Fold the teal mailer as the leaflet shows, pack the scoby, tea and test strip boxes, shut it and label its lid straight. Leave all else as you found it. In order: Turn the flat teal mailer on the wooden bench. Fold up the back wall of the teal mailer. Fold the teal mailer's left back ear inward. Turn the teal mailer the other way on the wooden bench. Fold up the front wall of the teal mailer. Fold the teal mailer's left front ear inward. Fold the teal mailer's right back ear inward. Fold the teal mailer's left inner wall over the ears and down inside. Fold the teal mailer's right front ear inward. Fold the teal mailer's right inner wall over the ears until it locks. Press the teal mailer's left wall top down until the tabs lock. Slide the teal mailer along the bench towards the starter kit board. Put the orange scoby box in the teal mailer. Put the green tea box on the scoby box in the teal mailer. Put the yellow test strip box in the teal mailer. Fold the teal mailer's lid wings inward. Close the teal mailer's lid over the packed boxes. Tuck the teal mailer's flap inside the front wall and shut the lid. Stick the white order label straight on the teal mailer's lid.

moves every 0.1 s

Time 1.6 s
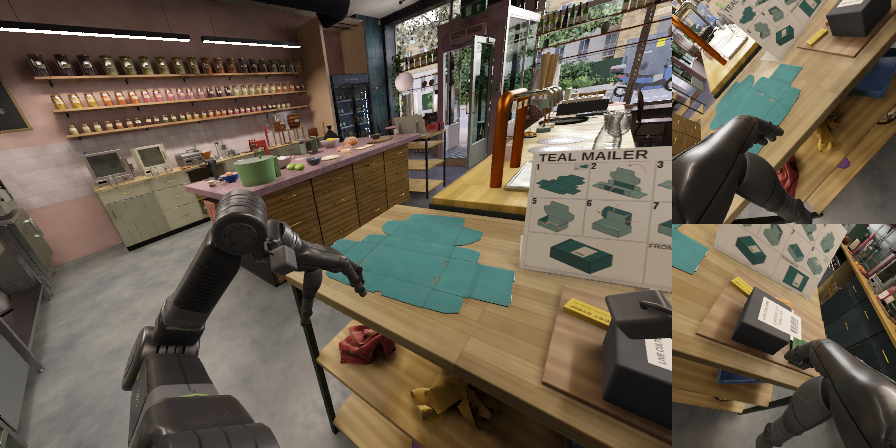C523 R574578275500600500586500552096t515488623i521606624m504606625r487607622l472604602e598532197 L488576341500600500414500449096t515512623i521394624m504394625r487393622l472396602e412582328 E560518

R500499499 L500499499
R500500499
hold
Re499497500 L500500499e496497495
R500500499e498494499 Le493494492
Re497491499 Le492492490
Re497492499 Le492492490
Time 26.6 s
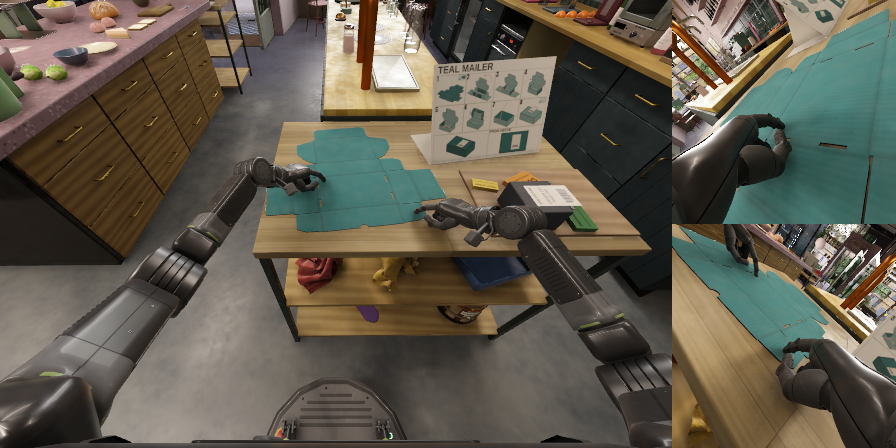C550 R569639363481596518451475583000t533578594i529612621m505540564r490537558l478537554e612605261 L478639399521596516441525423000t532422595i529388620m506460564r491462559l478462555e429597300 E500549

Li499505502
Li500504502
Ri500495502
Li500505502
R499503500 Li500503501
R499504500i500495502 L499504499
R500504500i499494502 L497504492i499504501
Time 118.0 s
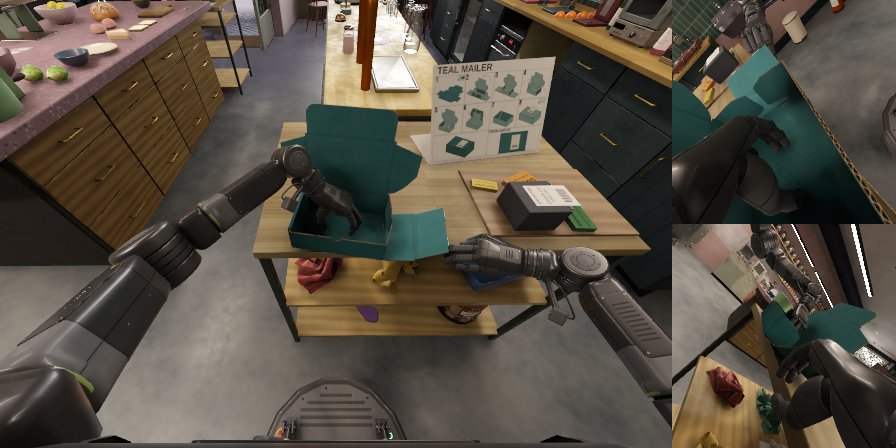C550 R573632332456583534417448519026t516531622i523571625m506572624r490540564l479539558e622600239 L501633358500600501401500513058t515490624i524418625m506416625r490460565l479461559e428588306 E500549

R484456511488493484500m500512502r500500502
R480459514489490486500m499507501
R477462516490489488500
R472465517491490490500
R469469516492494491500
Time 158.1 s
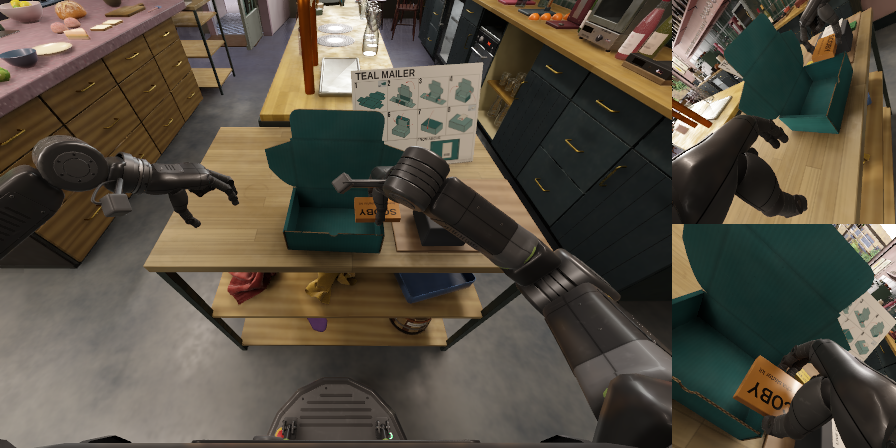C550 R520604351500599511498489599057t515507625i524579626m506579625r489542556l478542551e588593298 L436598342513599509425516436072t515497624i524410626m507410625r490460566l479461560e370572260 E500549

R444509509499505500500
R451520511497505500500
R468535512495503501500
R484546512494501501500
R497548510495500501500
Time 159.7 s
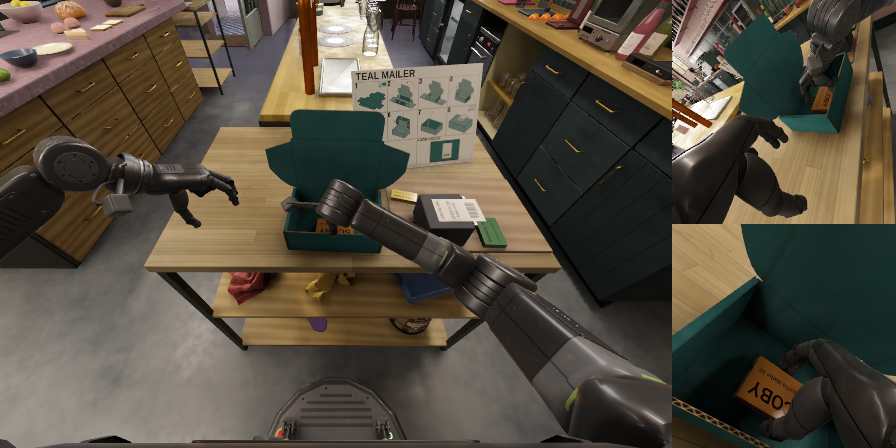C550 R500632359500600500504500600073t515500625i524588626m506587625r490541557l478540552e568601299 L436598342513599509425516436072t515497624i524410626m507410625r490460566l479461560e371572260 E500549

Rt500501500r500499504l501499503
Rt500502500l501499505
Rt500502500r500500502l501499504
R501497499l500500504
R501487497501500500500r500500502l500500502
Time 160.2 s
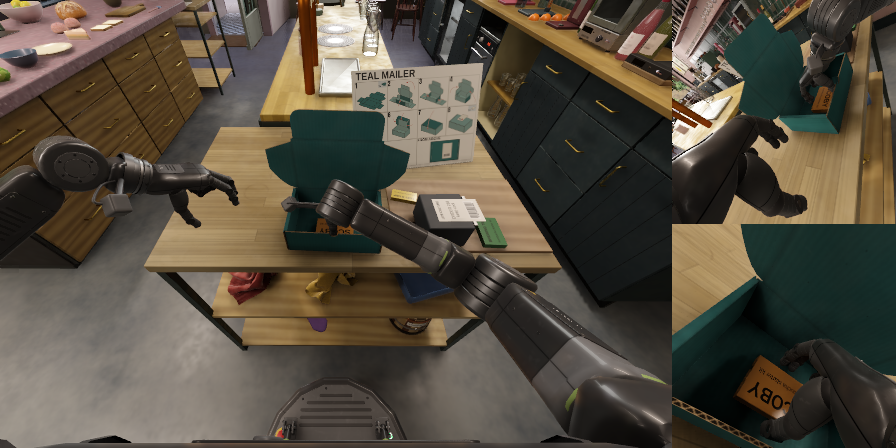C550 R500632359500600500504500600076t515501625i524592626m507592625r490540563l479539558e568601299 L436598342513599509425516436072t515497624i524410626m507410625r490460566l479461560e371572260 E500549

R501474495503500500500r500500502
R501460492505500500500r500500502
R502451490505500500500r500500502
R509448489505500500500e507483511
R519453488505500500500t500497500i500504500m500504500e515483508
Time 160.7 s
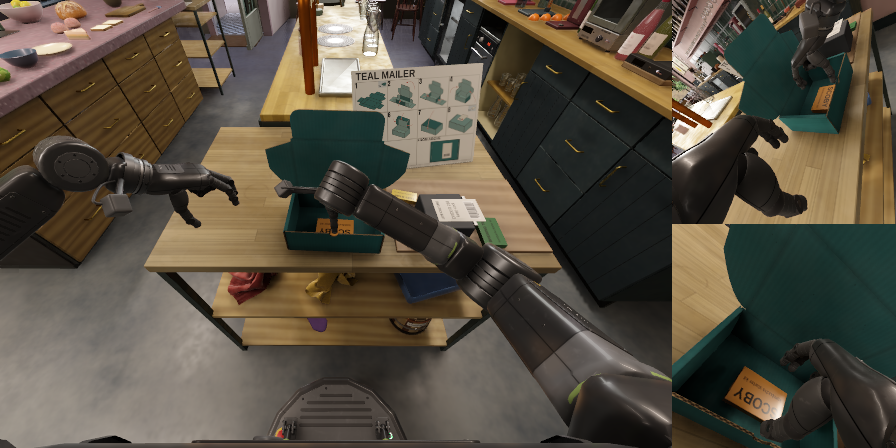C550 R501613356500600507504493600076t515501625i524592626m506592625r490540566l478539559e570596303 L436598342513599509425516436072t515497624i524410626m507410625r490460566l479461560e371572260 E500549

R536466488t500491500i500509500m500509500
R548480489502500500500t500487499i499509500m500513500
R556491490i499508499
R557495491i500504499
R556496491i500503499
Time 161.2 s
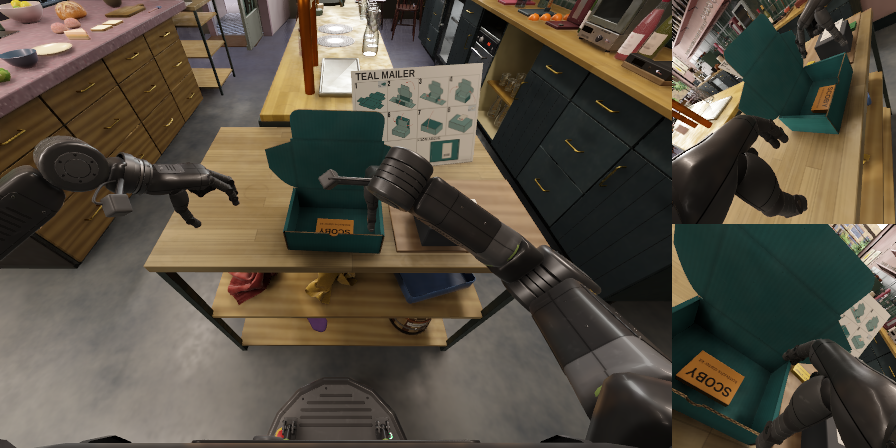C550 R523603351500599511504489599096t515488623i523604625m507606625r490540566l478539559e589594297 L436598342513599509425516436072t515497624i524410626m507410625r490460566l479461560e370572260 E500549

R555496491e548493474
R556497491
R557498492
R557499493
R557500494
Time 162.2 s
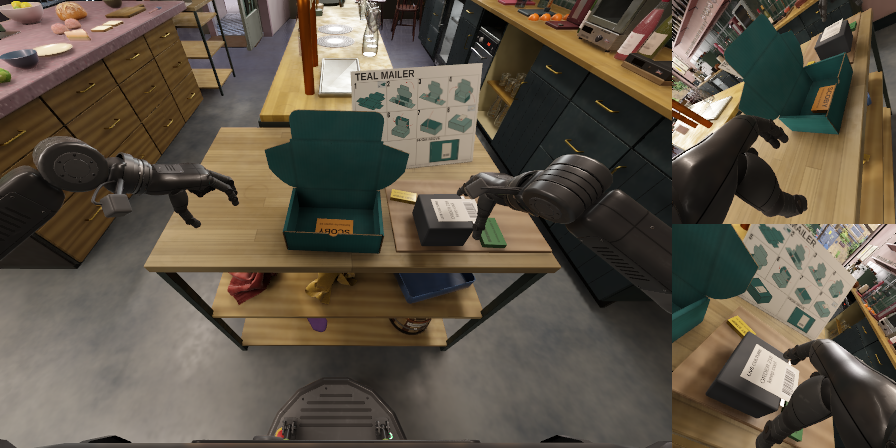C550 R578603346500599511504489599096t515488623i523606624m507606625r490540566l478539559e630578261 L435598342513599509425516436072t515497624i524410626m507410625r490460566l479461560e370572260 E500549

R555503498
R554502498
R553502498
R546501498
R536501498
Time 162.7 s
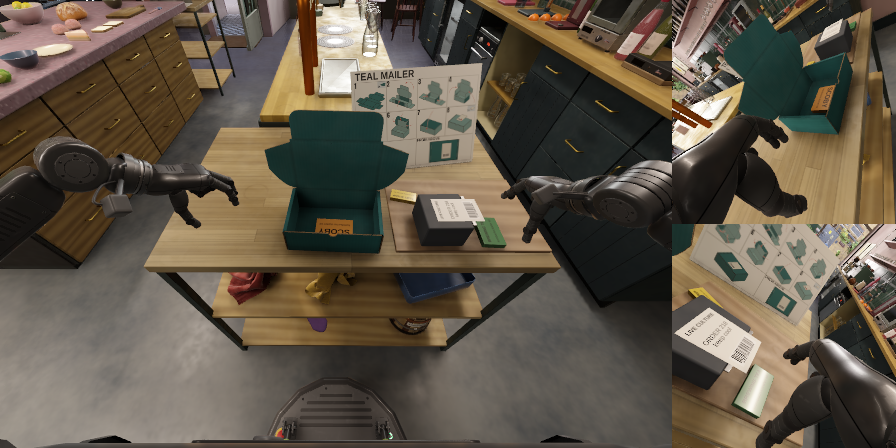C550 R604605346501599511504489599096t515488623i523606624m507606625r490540566l478539559e637561245 L435598343513599509425516436072t515497624i524410626m507410625r490460566l479461560e370572260 E500549

R520500499
R507500500
R500500500500499500500
hold
R500499500500500500500
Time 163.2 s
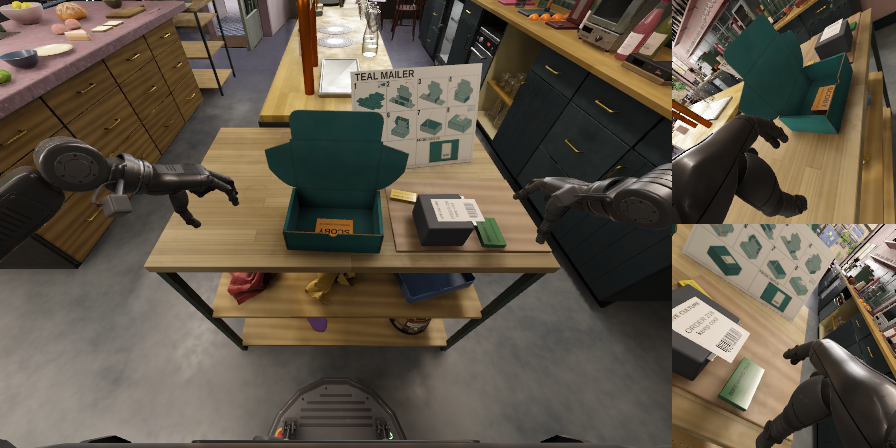C550 R609605345500599511503489599096t515488623i523606624m507606625r490540566l478539559e638557243 L435598342513599509425516436072t515497624i524410626m507410625r490460566l479461560e370572260 E500549

hold
R498505504499500500500
R495516510497500500500
R491529516495500500500
R489539521493501500500
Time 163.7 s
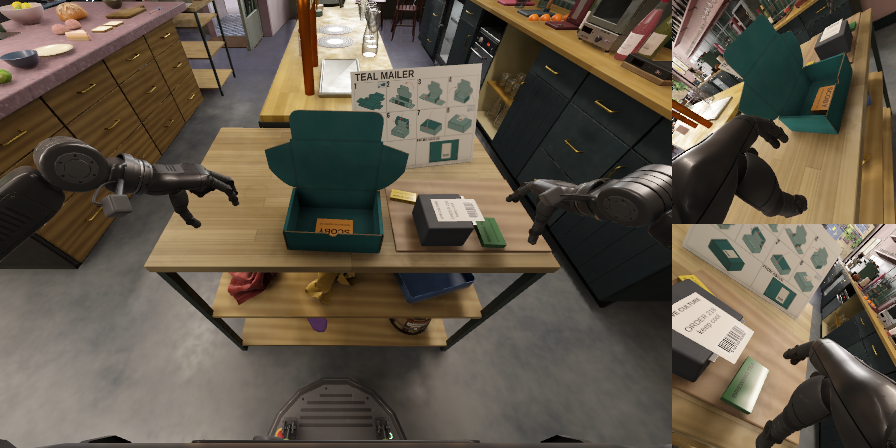C550 R607611349500600508504492600096t515488623i523606624m507606625r490540566l478539559e636566248 L435598343513599510425516436072t515497624i524410626m507410625r490460566l479461560e370572260 E500549

R488540520493501500500
R489535514495500500500
R491528507498500500500
R493524502
R494518500
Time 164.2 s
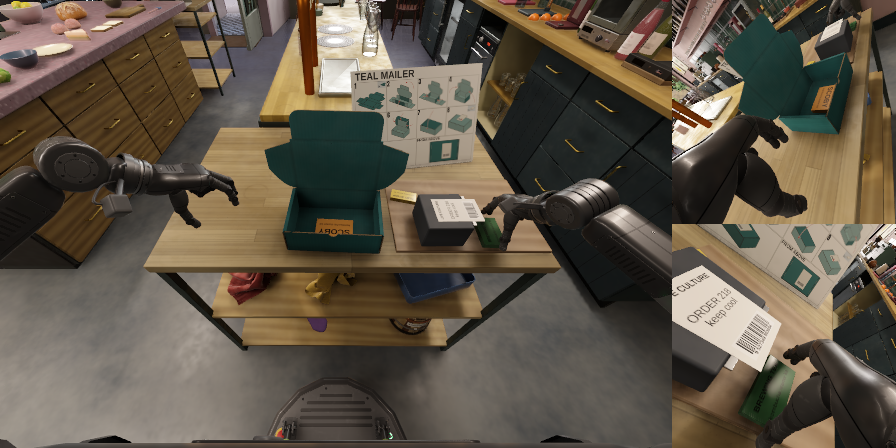C550 R603628354500600500504500600096t515488623i523606624m507606625r490540566l478539559e630581256 L435599342513599509425516436072t515497624i524410626m507410625r490460566l479461560e370572260 E500549

R497509500
hold
hold
Rt500508502i500495501m500495500
hold
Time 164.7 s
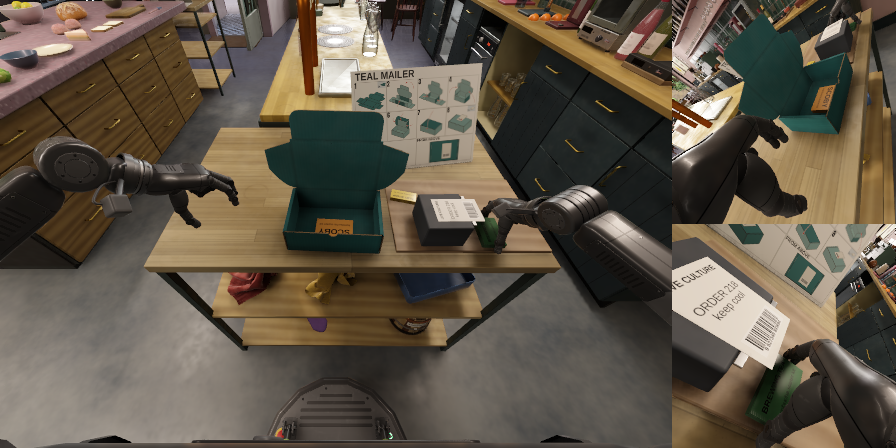C550 R602631355500600500504500600096t515490623i523604625m507605625r490540566l478539559e630582257 L435598342513599509425516436072t515497624i524410626m507410625r490460566l479461560e370572260 E500549

Ri500495501m500495500
Rt500499500m500495500
Rt500500501m500499500
Rt500505502i500497501m500499500r500500499l501500499
Rt500510502i500496501m500498500r500500497l501500497
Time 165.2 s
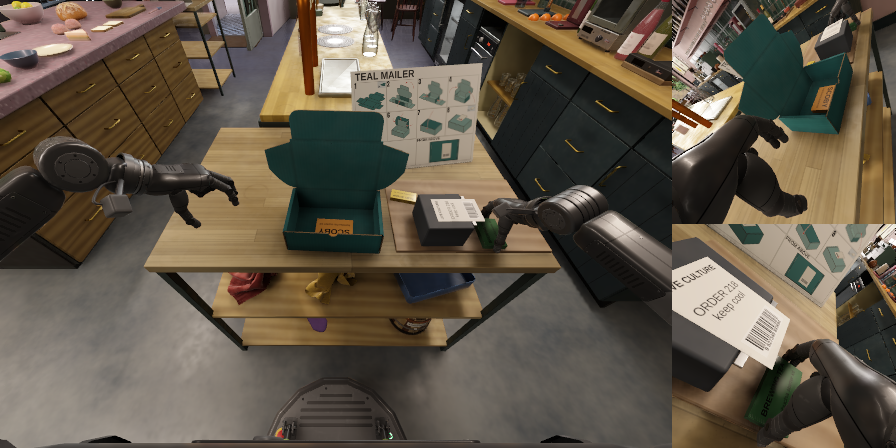C550 R602631355500600500504500600092t515493625i523600626m506600625r490540566l479539559e630582257 L435599342513599509425516436072t515497624i524410626m507410625r490460566l479461560e370572260 E500549

Rt500508502
Rm500496501r500500497l501500497
Rr500500497l501501497
Rm500496500
Ri500496501r500500497l500500498
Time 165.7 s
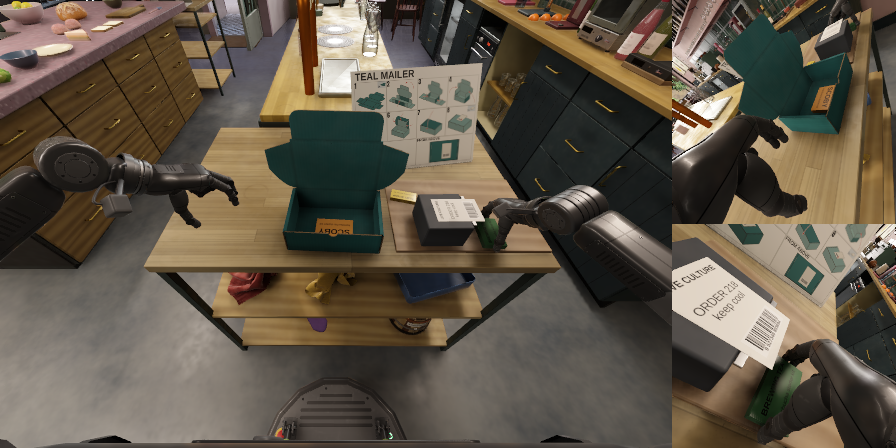C550 R602631355500600500504500600090t515495625i524600626m506599625r490540560l479540554e630582257 L435598342513599509425516436072t515497624i524410626m507410625r490460566l479461560e370572260 E500549

Rm500497500l500500498
Rr500501497
R501494499
R504486499l500501499
R507474498
R510465496502500500500r500501499l500501499
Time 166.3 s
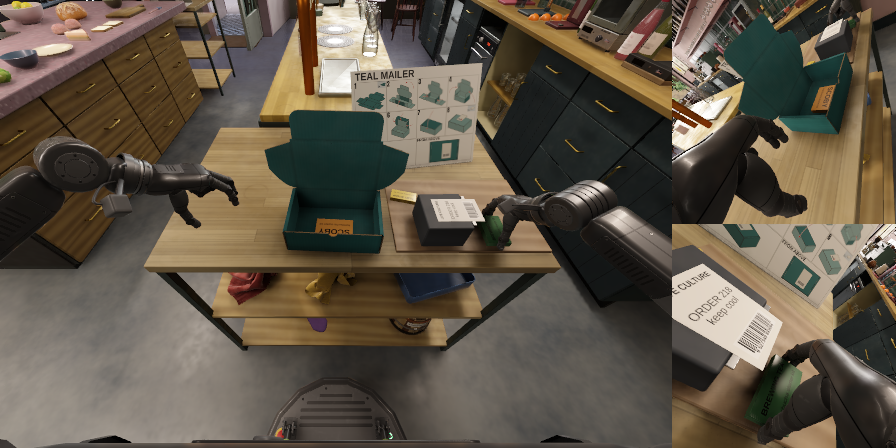C550 R603626354500600500504500600090t515495625i524600626m507600625r490541557l479540552e631580256 L435599342513599509425516436072t515497624i524410626m507410625r490460566l479461560e370572260 E500549

R511459492504500500500
R512459487506500500500
R511462486506500500500r499501499l500501499
R508469487505500500500
R505479492504500500500
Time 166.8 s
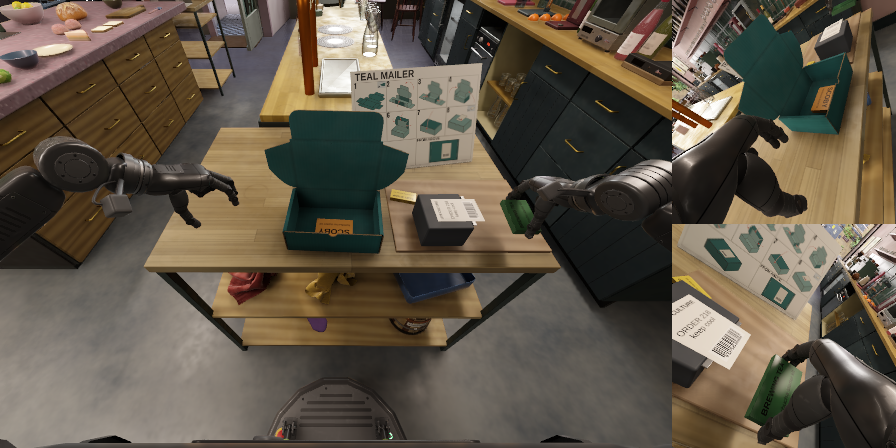C550 R609608350500600509504491599090t515495625i524600626m507600625r490542556l478542551e636566248 L435598343513599509425516436072t515497624i524410626m507410625r490460566l479461560e370572260 E500549

R502491496
hold
hold
hold
hold
hold
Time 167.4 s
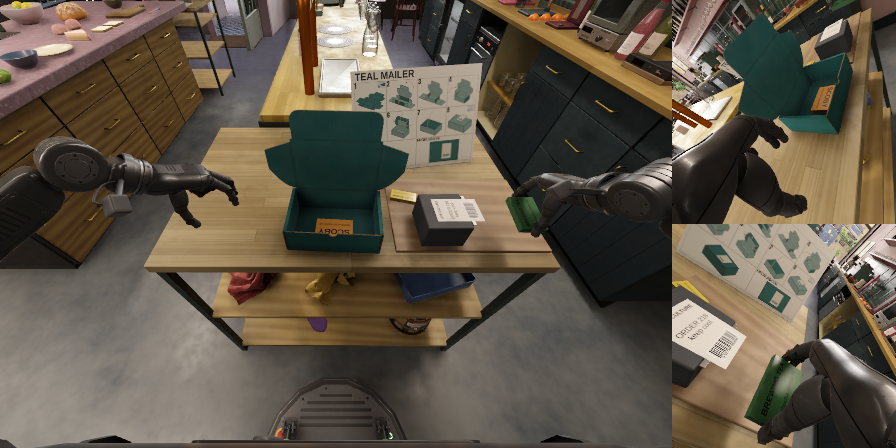C550 R609606349500599511505489599090t515495625i524600626m507600625r490542556l478542551e637562246 L435598342513599509425516436072t515497624i524410626m507410625r490460566l479461560e370572260 E500549

R487498499500493500500
R475497499500486499500
R465497499500482500500
R462497500500481500500e497511510
R462498500500480500500
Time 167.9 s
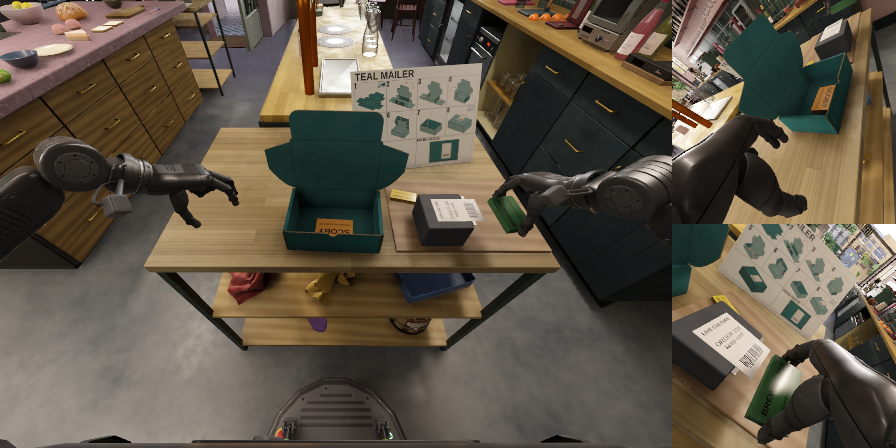C550 R597605348498599511483489598090t515495625i524600626m507600625r490542556l478542551e636566249 L435598342513599509425516436072t515497624i524410626m507410625r490460566l479461560e370572260 E500549

R462497500500479500500
R462498499500479500500
R463497499500479500500
R463498499500480500500
R463498499500480501500
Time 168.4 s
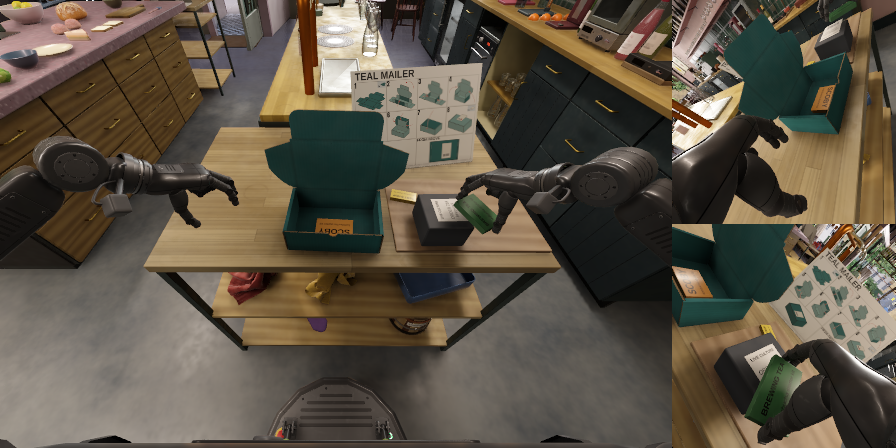C550 R579604348495599509450489586090t515495625i524600626m507600625r490542556l478542551e632574257 L435598342513599509425516436072t515497624i524410626m507410625r490460566l479461560e370572260 E500549

R462498499500479501500
R463497500500479500500
R461497500500480500500
R459497500500480500500
R456498501500480500500
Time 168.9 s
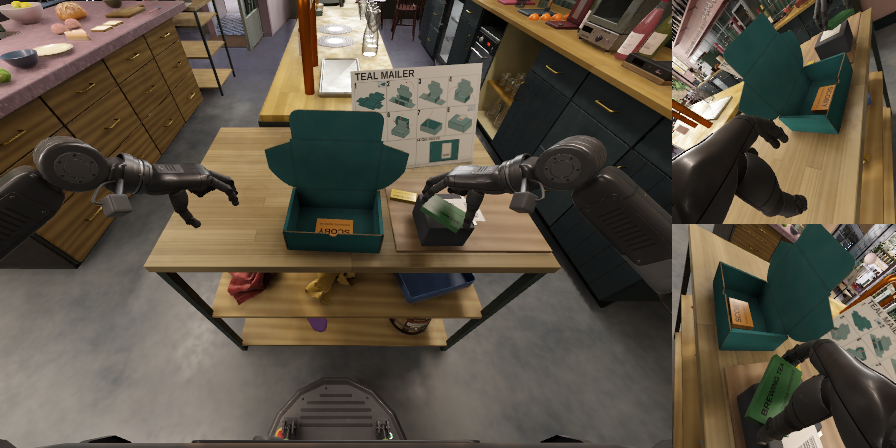C550 R560603348492599507423489563090t515495625i524600626m507600625r490542556l478542551e625581270 L435598342513599509425516436072t515497624i524410626m507410625r490460566l479461560e370572260 E500549

R452499502500480500500
R447499504500480501500
R445499505500481501500
R443500507500483500500
R442501507500484500500
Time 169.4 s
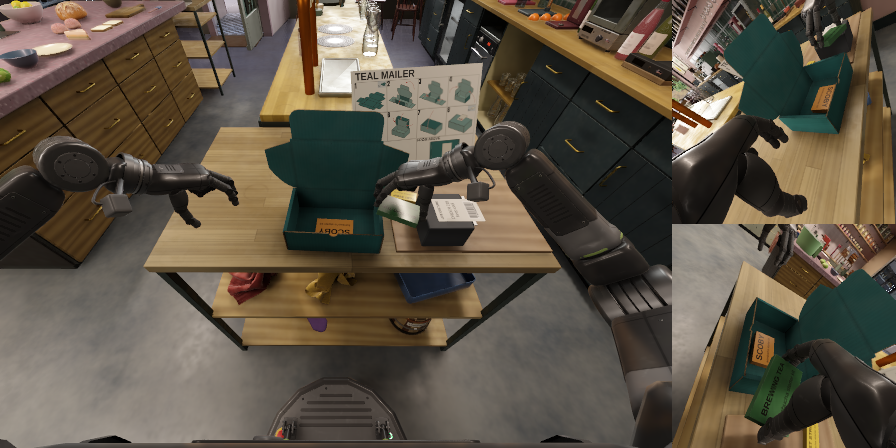C550 R534603350490599503407489535090t515495625i524600626m507600625r490542556l478542551e609587288 L436598342513599509425516436072t515497624i524410626m507410625r490460566l479461560e370572260 E500549

R442501507501485500500
R443501507501485500500
R445505508500485500500
R449511509500486499500
R462526511500490496500
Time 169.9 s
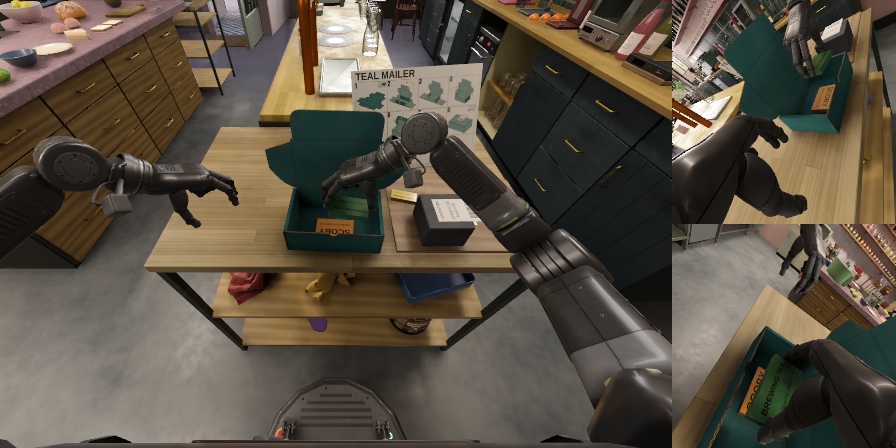C550 R506606354490600501401490510090t515495625i524600626m507600625r490542556l478542551e586587303 L436599342513599509425516436072t515497624i524410626m507410625r490460566l479461560e370572260 E500549

R478540512500495494500
R492544510500498494500
R499537507500499495500
R501529504501500497500
R501522501t499504501i500497501r500501500
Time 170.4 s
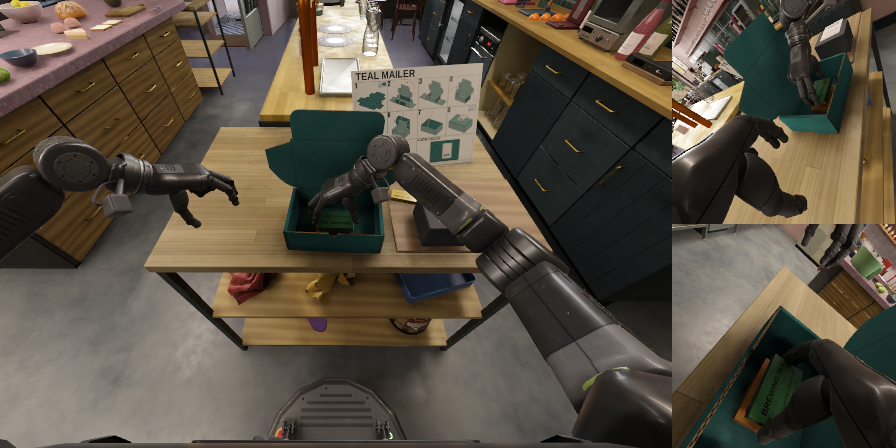C550 R500625358500600500400500504090t515495625i524600626m507600625r490542556l478542551e576590304 L436598342513599509425516436072t515497624i524410626m507410625r490460566l479461560e370572260 E500549

R500513499t500501500i500499500m500499500r500501500
R501504499t500499500i500501500m500501500r500499500
Rm500502500r500499500
Rt500499500i500502500m500503500
Rt500498499i500502499m500503500
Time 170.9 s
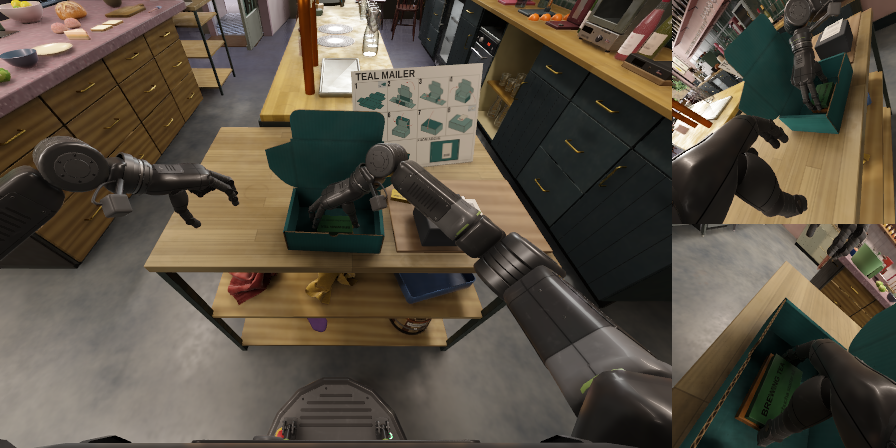C550 R500628359500600500400499505094t515493624i524602626m507602625r490542556l478542550e576592304 L436599342513599509425516436072t515497624i524410626m507410625r490460566l479461560e370572260 E500549

Ri500502499m500503500
hold
Ri500504499
Rt500501501
Ri500504499
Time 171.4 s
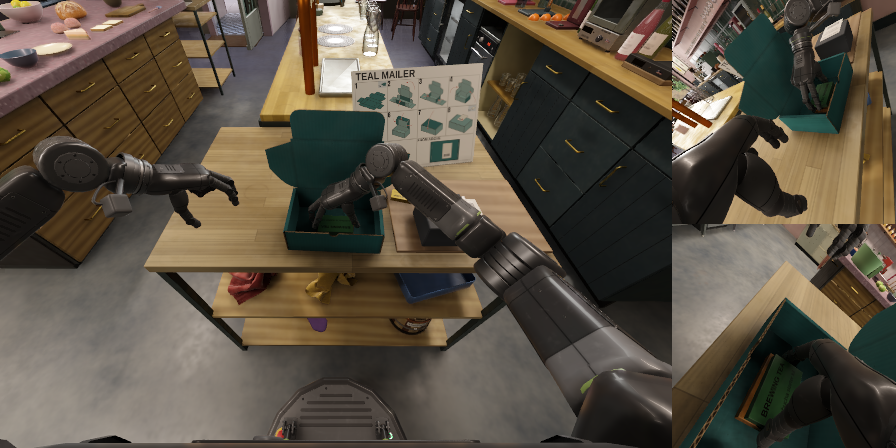C550 R500628359500600500400500505096t515491624i524603625m507604625r490542556l478542550e576592304 L436599342513599509425516436072t515497624i524410626m507410625r490460566l479461560e371572260 E500549

Rt500499500m500502500r500500501l500499501
Rr500500502
Rt500498499r500500504l501497503
Rt500498499r500499503l501499505
Rr500499506l501499503
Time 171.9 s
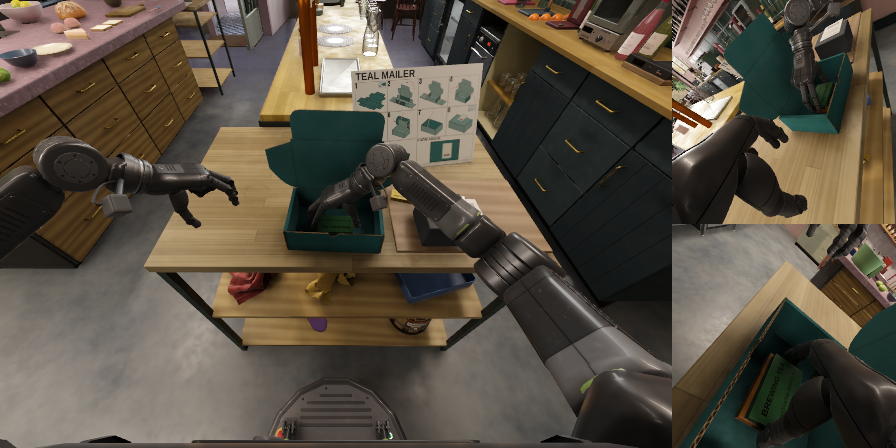C550 R500628358500600500400500505096t515490623i524605624m507606626r490541560l478539554e576592304 L436599342513599509425516436072t515497624i524410626m507410625r490460566l479461560e371572260 E500549

Rt500498500l500500502
Rr500499505l500500502
Rr500500502
Rr500500502l501500502
hold
Rl500500502
Rl500500502
hold
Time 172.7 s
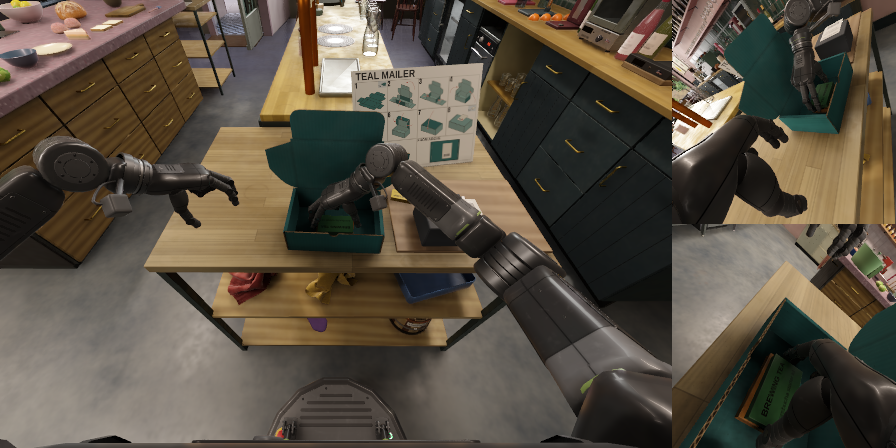C550 R500628358500600500400500505096t515488623i524605624m507606625r490540566l478539560e576592304 L436599342513599509425516436072t515497624i524410626m507410625r490460566l479461560e371572260 E500549

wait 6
R501497499
R501486497500500501500
R501472494500500503500e508491503
R503458491500500505500
R508451489500500506500t500504501i500496501m500497500
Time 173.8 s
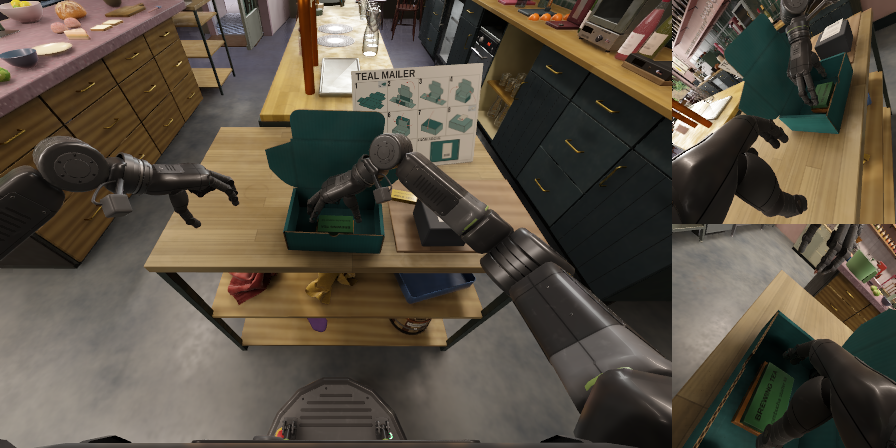C550 R500619357496600500400496505096t515488623i524605624m507606625r490540566l478539560e579589304 L436599342513599509425516436072t515497624i524410626m507410625r490460566l479461560e371572260 E500549

R521452488500501506500t500507502m500499500
R536462487500501505500t500510503i500495502m500497501r500500498l500500498
R549477488500502503500t500501500i501500500m500497500r500500499l501500500
R556489489500502501500i500501500r500500501
R558496491500502500500t500496499r500500501l500500501
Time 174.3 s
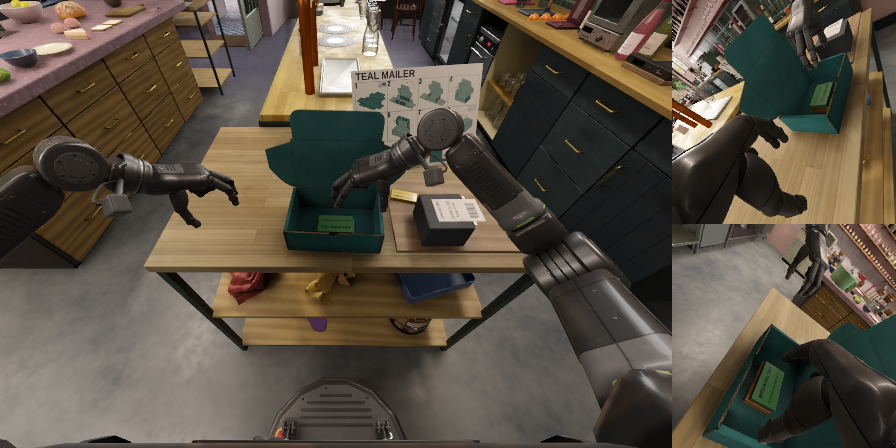C550 R517603352489599501401489507093t515494625i524602626m507602626r490540566l479539559e594587299 L436598342513599509425516436072t515497624i524410626m507410625r490460566l479461560e370572260 E500549

R559497491500502500500
R559497492499502500500
R559497493499502500500
R558499502500504500500
R555501512500507500500e521490485
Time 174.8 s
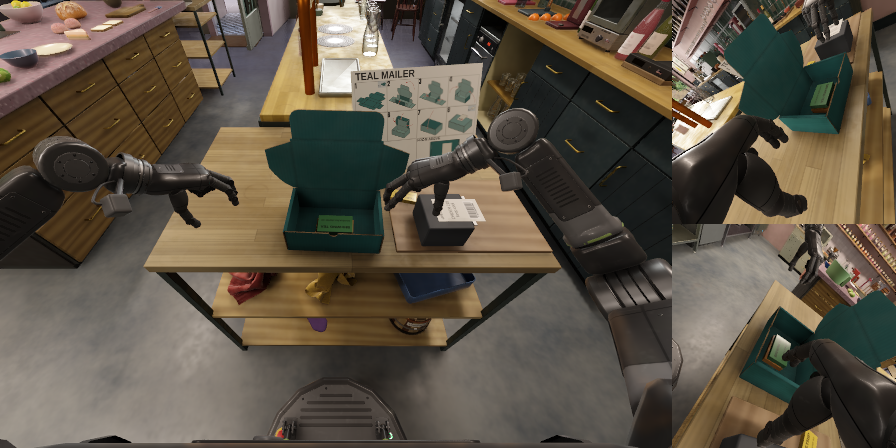C550 R546603350489599502401489511095t515492624i524602626m507601626r490540566l478539560e611585287 L436598342513599509425516436072t515497624i524410626m507410625r490460566l479461560e370572260 E500549

R548504525500509500500
R541505536500510499500
R530505546500508499500
R520503552500506499500
R509502554
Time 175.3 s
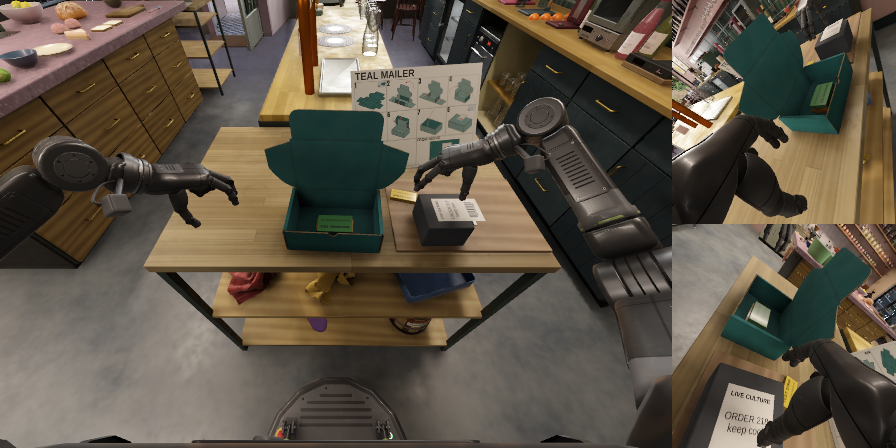C550 R564605368489599503404489525095t515492624i524602626m507601626r490540566l478539560e608580292 L435598342513599509425516436072t515497624i524410626m507410625r490460566l479461560e370572260 E500549

R501500553
R483499544
R465498532
R458498518
R462498509
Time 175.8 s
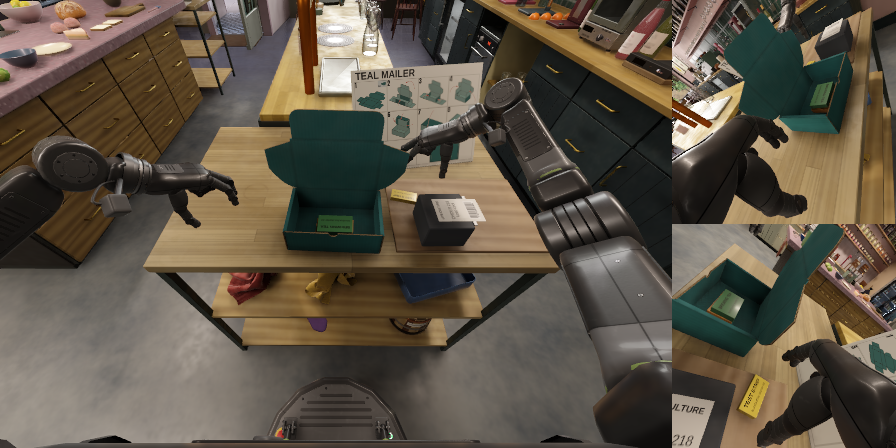C550 R555605387490599502404490526095t515492624i524602626m507601626r490540566l478539560e589571307 L436598342513599509425516436072t515497624i524410626m507410625r490460566l479461560e370572259 E500549

R476499503
R489499500
R499499499
hold
hold
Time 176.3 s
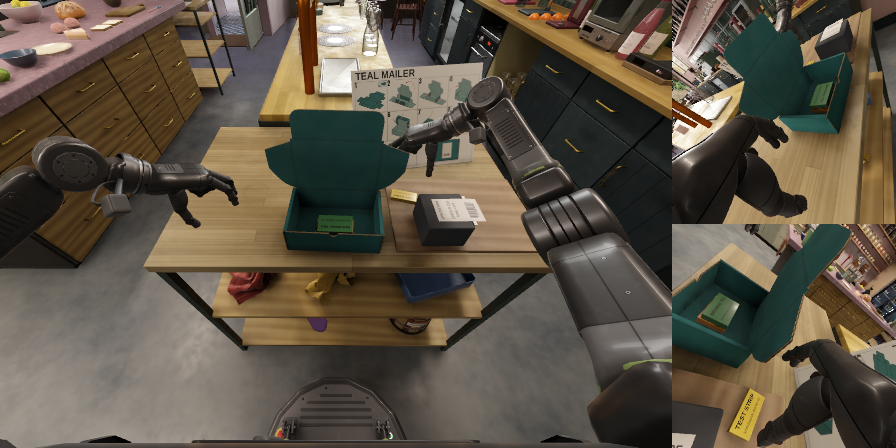C550 R549605388490599503404490526095t515492624i524602626m507601626r490540566l478539560e586572309 L436598342513599509425516436072t515497624i524410626m507410625r490460566l479461560e370572260 E500549

R502511500499500498500t500499500m500501500
R503524502499500496500
R504536502498500494500
R504540502499500494500
R504538499499500495500
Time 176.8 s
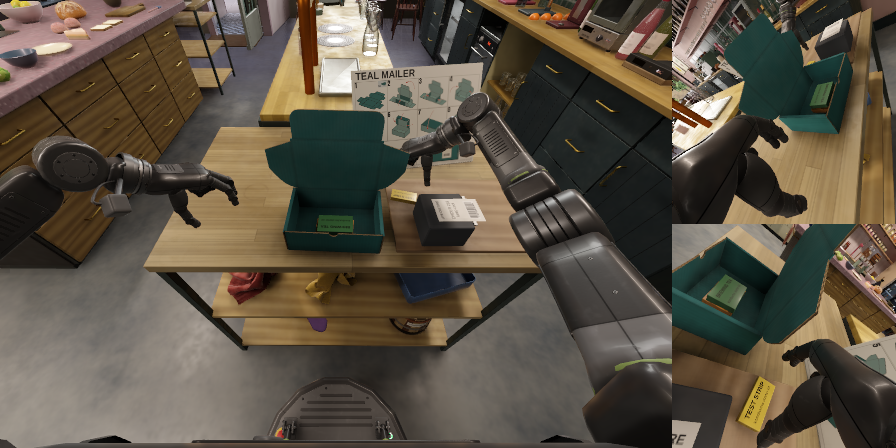C550 R550617389497600501403497526096t515491624i524602626m507602626r490540566l478539560e582574309 L436598342513599509425516436072t515497624i524410626m507410625r490460566l479461560e370572260 E500549

R504531497499500497500
R504524495
R502521494
R502513495
R501504498
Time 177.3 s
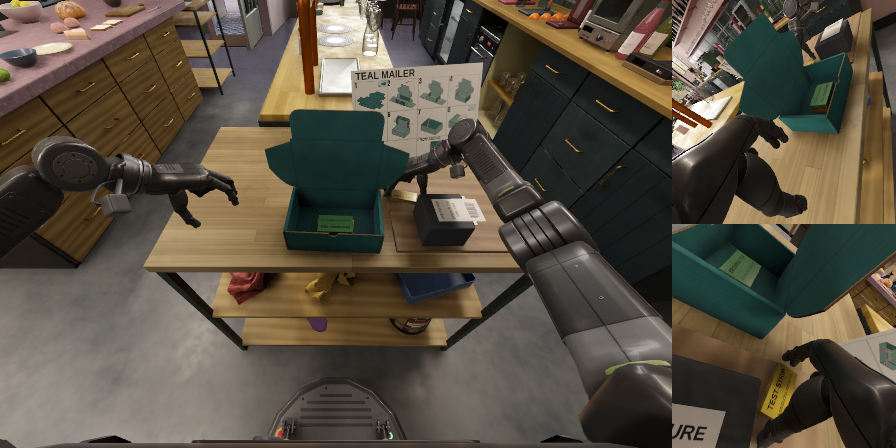C550 R551630387500600500403500526096t515491624i524602626m507602626r490540566l478539560e581579308 L436598342513599509425516436072t515497624i524410626m507410625r490460566l479461560e370572260 E500549

hold
Rt500503501i500499500m500498500
Rt500505501i500497500m500496500
Rt500505500i500497500m500496500
Ri500496500m500496500
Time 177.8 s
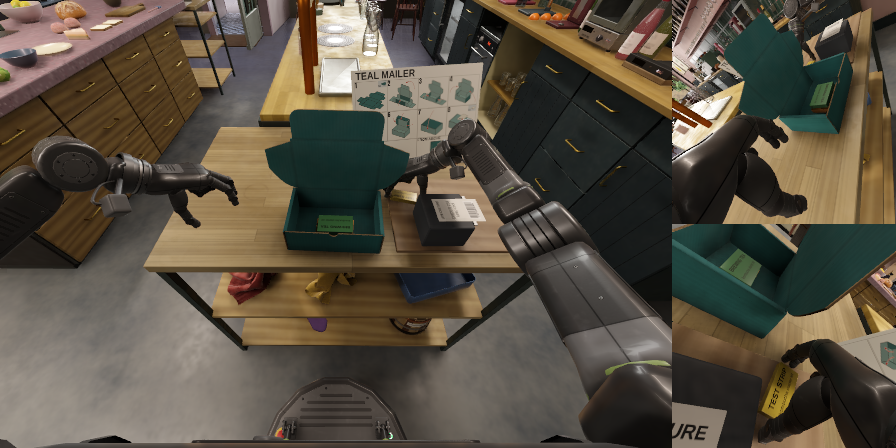C550 R551630388500600500403500526088t515496625i524599626m507599625r490540566l478539560e581579308 L436598342513599509425516436072t515497624i524410626m507410625r490460566l479461560e370572260 E500549

Rt500502500i500496500m500495500
Rt500504500i500497500m500495500
Rt500504500i500497500m500495500
Rt500503500i500497500m500495500
Rt500503500i500497500m500495500
